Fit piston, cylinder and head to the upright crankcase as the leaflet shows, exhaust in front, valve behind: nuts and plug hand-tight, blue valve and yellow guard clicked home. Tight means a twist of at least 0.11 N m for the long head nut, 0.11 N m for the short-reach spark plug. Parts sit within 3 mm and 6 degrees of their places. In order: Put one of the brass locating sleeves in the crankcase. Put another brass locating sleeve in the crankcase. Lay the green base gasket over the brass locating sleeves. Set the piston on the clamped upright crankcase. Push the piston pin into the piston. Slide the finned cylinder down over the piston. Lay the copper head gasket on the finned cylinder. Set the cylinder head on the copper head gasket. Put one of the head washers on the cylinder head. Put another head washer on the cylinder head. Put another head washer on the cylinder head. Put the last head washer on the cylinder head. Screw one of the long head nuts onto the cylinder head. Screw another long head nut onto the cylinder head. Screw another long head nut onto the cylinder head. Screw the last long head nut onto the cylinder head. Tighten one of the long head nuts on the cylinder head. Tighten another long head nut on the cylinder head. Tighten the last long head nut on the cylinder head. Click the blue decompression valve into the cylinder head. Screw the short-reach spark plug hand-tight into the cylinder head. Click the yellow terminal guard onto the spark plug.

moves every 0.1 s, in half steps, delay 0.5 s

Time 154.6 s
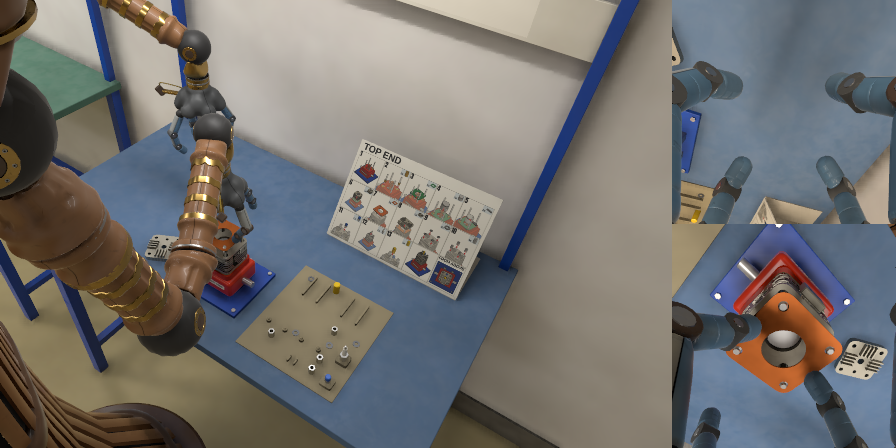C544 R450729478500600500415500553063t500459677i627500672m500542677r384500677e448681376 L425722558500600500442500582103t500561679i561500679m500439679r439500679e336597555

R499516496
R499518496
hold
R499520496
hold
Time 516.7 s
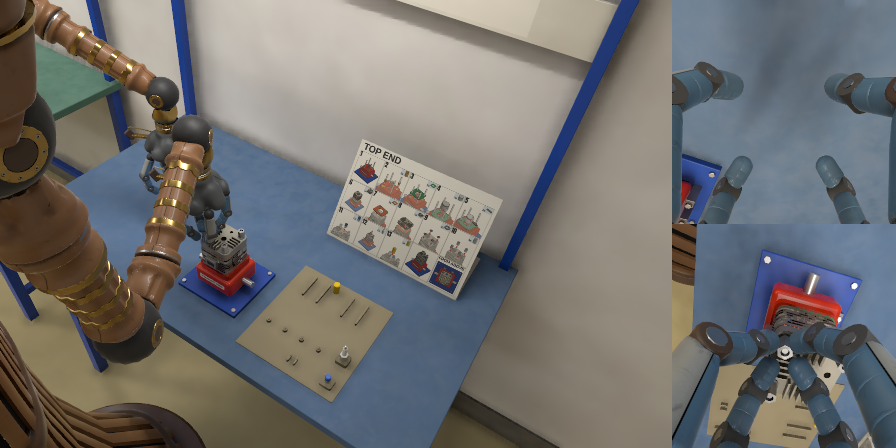C544 R440728474500600500587500548019t500481679i519500679m500519679r481500679e431684373 L406747542500600500437500577101t500560679i561500679m500440679r440500679e318619544

Re524496505
hold
Re528496504
Re532494504
Re532494504
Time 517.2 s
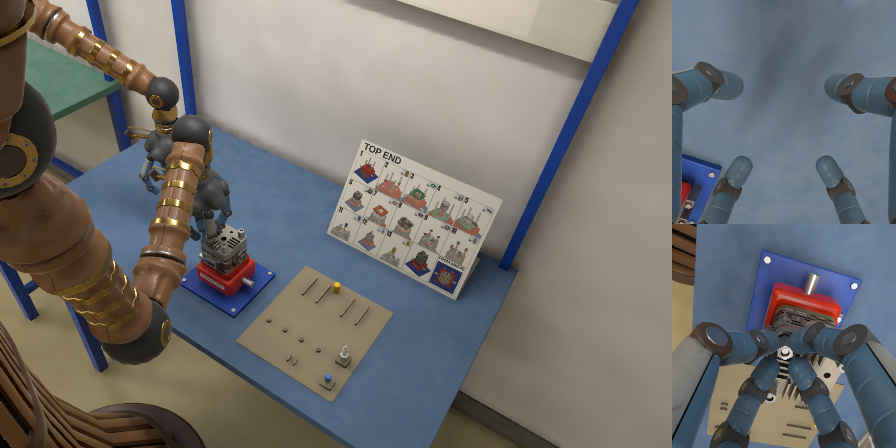C544 R440728474500600501587500548019t500481679i519500679m500519679r481500679e434684373 L406747542500600500437500577101t500560679i561500679m500440679r440500679e318619544

Re531494505
Re534494505
Re539492506
Re544490505
Re545486507
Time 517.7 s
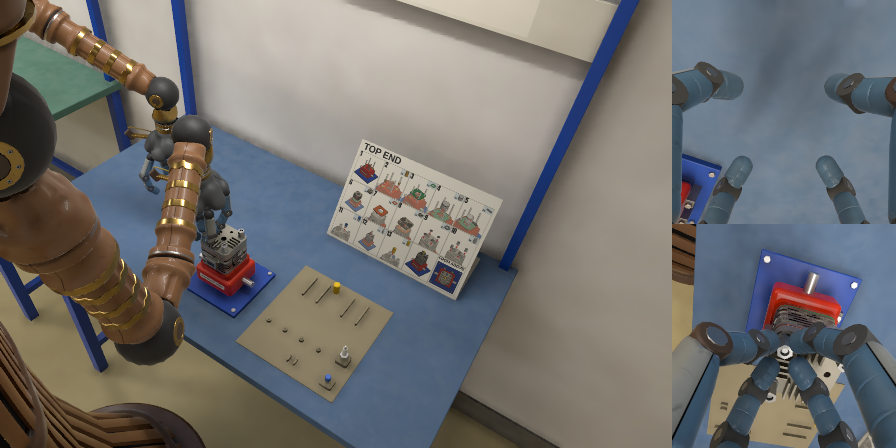C544 R440728474500600501587499548019t500481679i519500679m500519679r481500679e440684373 L406746542500600500437500577101t500560679i561500679m500440679r440500679e318619544

Re547484508
Re551484510
Re554482510
Re557478510
Re558476512
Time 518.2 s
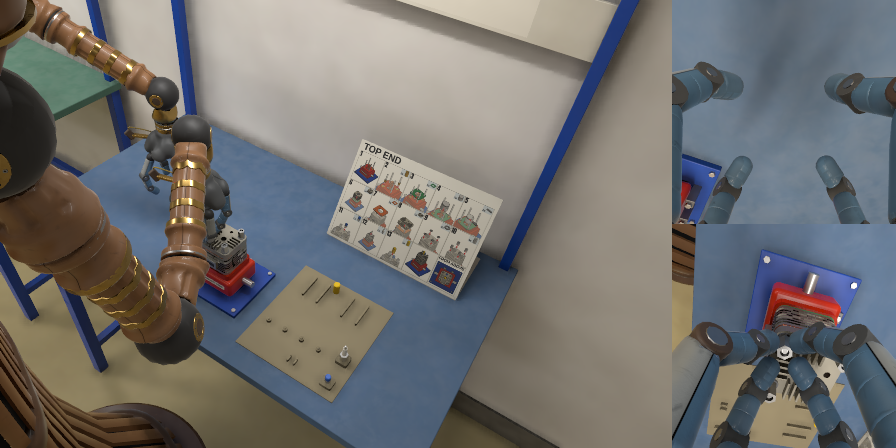C544 R440728474500600501587499548019t500481679i519500679m500519679r481500679e448682373 L406747542500600500437500577101t500560679i561500679m500440679r440500679e318619544

Re558474515
Re556472516
Re556468516
Re556466519
Re557464520
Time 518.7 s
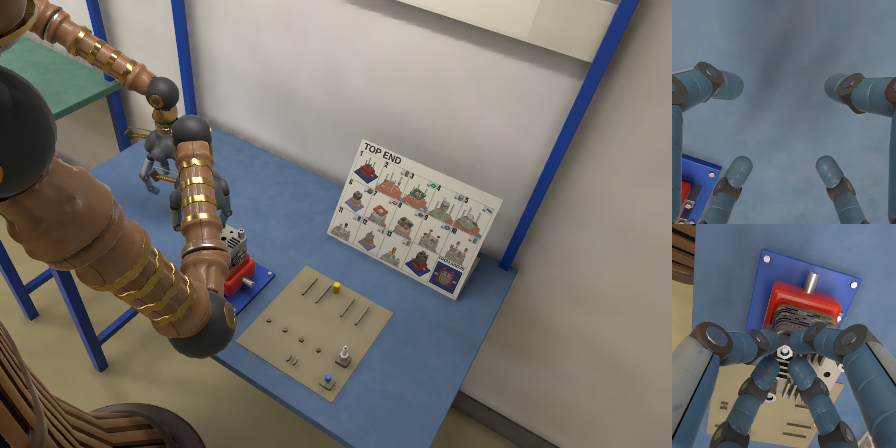C544 R440728474501600501587499548019t500481679i519500679m500519679r481500679e461678374 L406747542500600500437500577101t500560679i561500679m500440679r440500679e318619544

Re555462522
Re552458524
Re542464521
hold
hold
